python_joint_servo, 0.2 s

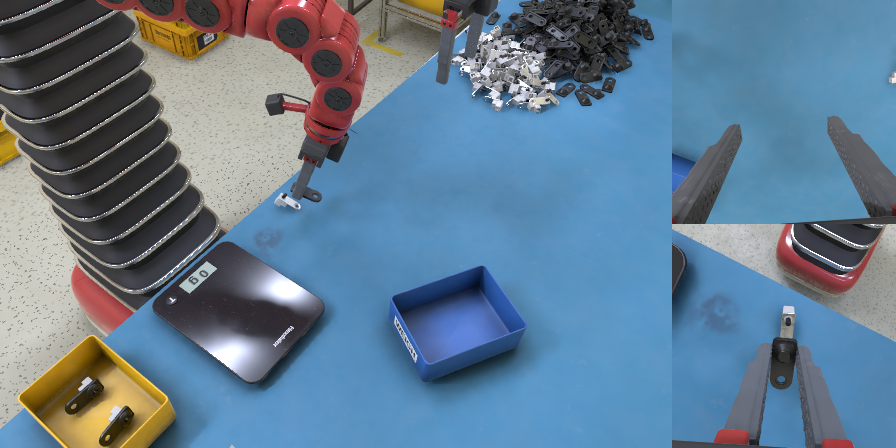R joints 4 25 -15 0 -6 -32 6, 569 -8 61, -28 -12 -95, -36 93 0, 22. L joints 36 30 -20 2 1 -33 4, 703 235 227, 0 0 -100, 0 100 0, 80. Torso joints 830. Camera 1042 -526 762, -40 52 -75, 80 61 -1
right.servo_j([0.070, 0.434, -0.270, 0.005, -0.111, -0.555, 0.113])
right.gripper.move(0.022)
left.servo_j([0.632, 0.529, -0.353, 0.039, 0.010, -0.578, 0.075])
left.gripper.move(0.080)
torso.move(0.830)

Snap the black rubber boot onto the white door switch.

right.servo_j([0.070, 0.430, -0.270, 0.011, -0.118, -0.560, 0.112])
right.gripper.move(0.000)
